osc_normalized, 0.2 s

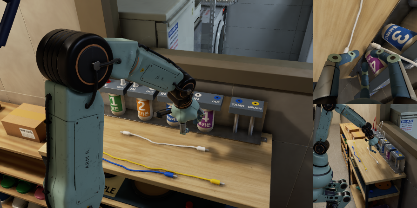R 467 -117 100, 42 -2 -91, 91 0 42, 32, tips 0 -24 147, 21 12 147, -21 12 147. Base. Camera -277 -303 718, 76 31 -57, 34 -94 -5

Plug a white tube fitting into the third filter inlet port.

[0.033, 0.058, -0.001, -0.091, 0.053, 0.000, 0.55, 0.000, 0.000, 0.000, 0.000, 0.000, 0.000, 0.000, 0.000, 0.000, 0.000, 0.000, 0.000]
